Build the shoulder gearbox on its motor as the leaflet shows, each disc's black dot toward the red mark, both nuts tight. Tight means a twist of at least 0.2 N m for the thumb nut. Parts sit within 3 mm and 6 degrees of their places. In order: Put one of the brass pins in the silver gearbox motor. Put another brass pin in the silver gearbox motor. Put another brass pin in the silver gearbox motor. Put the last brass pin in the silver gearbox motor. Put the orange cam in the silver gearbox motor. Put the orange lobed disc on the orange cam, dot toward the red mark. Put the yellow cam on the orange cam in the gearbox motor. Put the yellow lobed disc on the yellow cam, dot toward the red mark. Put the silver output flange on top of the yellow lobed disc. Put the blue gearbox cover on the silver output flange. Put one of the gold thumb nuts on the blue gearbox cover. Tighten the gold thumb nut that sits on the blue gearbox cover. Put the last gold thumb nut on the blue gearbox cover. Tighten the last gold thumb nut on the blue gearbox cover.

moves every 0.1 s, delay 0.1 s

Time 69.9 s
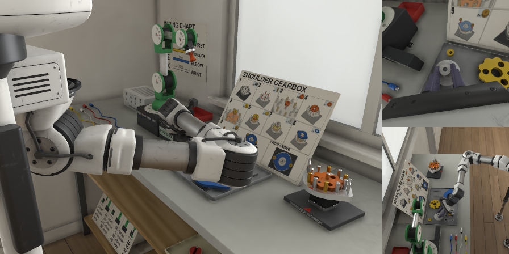C520 R502622535529568567591500459025e523582414

hold
R499503499
hold
hold
R500500501499500500515
R500500501499500500511
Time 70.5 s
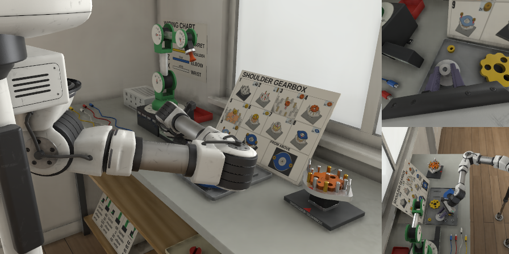C520 R501624535529569567591500459025e522584413

hold
R500500500
hold
hold
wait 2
R500492500
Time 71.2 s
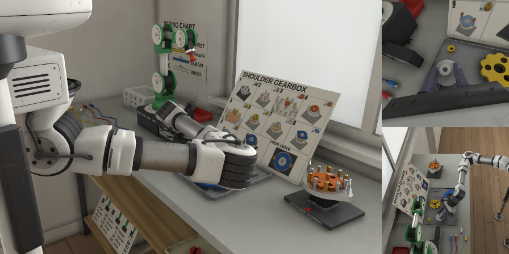C520 R501624535529569566591500459036e522583414

R500483500500499500500
R503474501500495500500
R508472503500490500500
R515480505499482500500
R520492506498476501500
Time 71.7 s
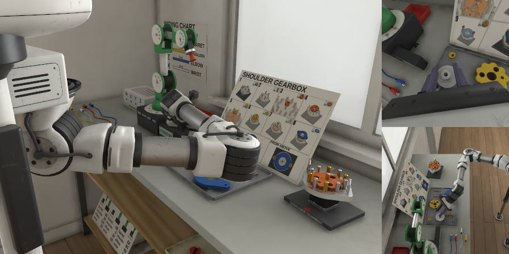C520 R503614535523569568595500468036e524578412

R523499506498473501500
R524501506499472500500e502481493
R523506506500473500500e501491498
R521512505500476500500e499508505
R513519503499483500500
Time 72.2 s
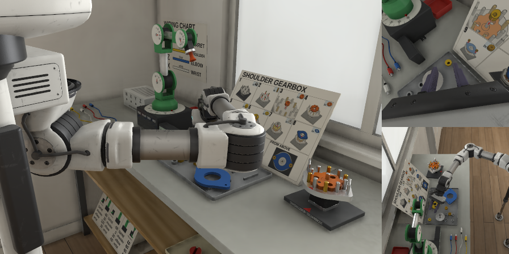C520 R513615538493571570600500510036e525570407

R505520501499491500500
R501515500
hold
R500501500
hold
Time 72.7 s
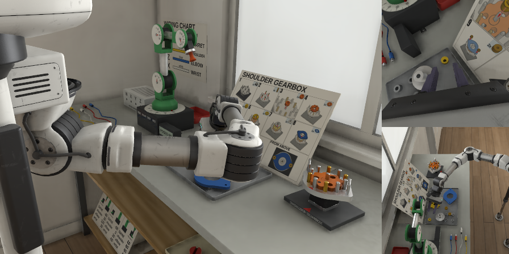C520 R516622539482572567597500525036e524576409

hold
R498504508
R495508516
R492514523
R492517524500501499500
R495519518
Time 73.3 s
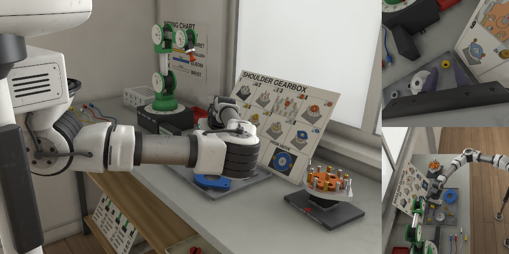C520 R515625544482572567597500525036e523577414

R497518510
R500512503
hold
hold
R500500500500500500475
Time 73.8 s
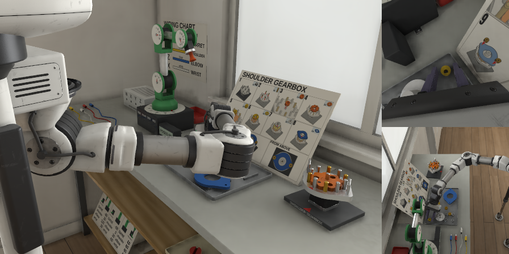C520 R513632549483572567597500524036e522580420

R500500500
hold
hold
hold
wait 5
R500491500
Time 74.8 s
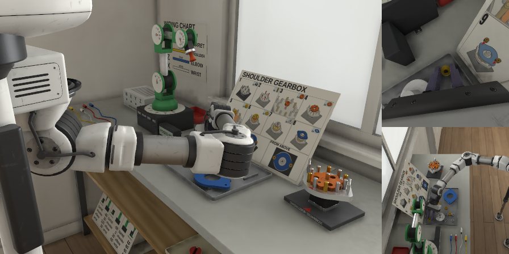C520 R513632549483572567597500524022e522580420

R500481499
R504467495500502500500
R509460489500505501500
R518460479500509501500
R526470468500512500500
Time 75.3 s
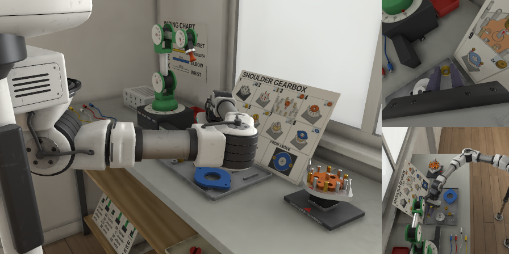C520 R515620548485572568598500521022e523574417

R534480459500516500500
R538487453500518500500
R541490450500519500500
R542490448500520500500
R542490448500520500500
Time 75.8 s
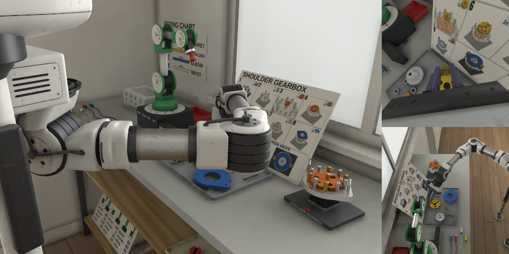C520 R533609525507572569600500491022e525564396

R542490447500520500500
R542491447499520500500
R542490447499520501500
R542490447500520500500
R542490446500521500500
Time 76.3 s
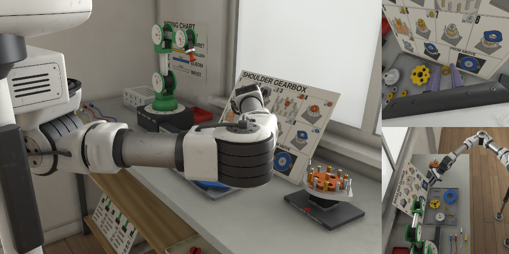C520 R555604498530572562590500457022e521559374

R542490446500521500500
R542490446500520500500
R542490446500520500500
R541490446499520500500
R537491451499519500500
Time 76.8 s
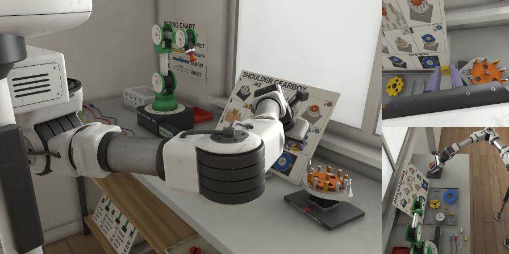C520 R576599471550572548569501428022e514556359

R533494456500517500500
R527504464500514500500
R521515471500511500500
R513522483
R506521492500503500500
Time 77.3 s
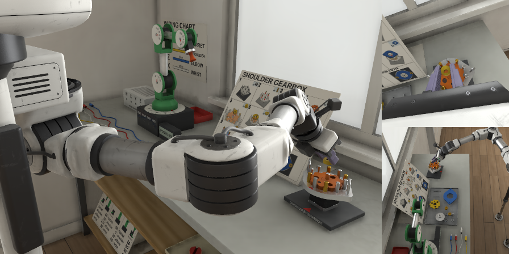C520 R590601452560572534549501413022e511556353

R501514498
hold
hold
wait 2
R499501501
R498503502
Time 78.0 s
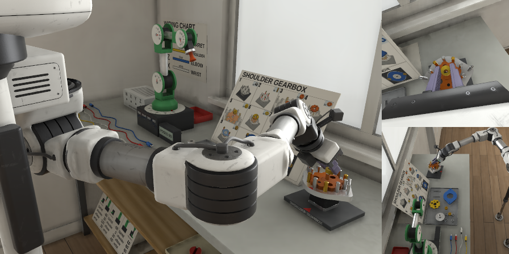C520 R590606451560572534548501412022e510559352

R498505502
R500505501
R500505500
R500506500
R500506500
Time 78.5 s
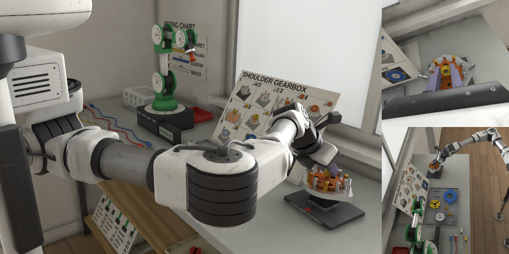C520 R590608451560572534548501412022e511560352

R500505500
R500505500
R500505500
R500505500
R500504500
